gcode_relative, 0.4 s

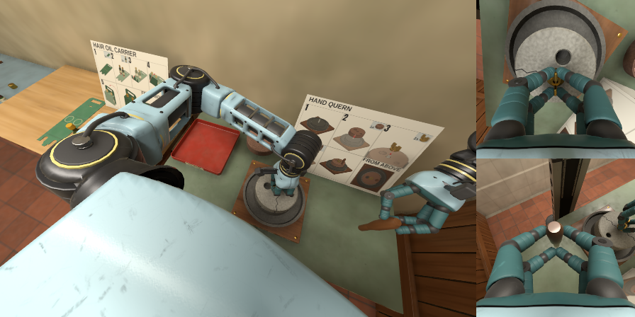R 374 -203 252, -73 19 -66, 25 97 0, 20, tips 19 -19 131, 19 17 130, -19 6 127, -19 -6 127. L 343 47 132, 0 0 -100, 79 61 0, 0, tips 19 8 130, 19 -7 131, -19 -8 131, -19 7 131. Base. Head 37 60. Camera 108 40 645, 40 31 -86, 60 -80 0

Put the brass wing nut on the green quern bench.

T1 G91 G1 X0.1 Y-0.3 Z-0.1 A0.0 B0.0 C0.0 S4.8
T2 G91 G1 X0.7 Y20.4 Z21.2 A0.0 B0.0 C-1.2 S0.0
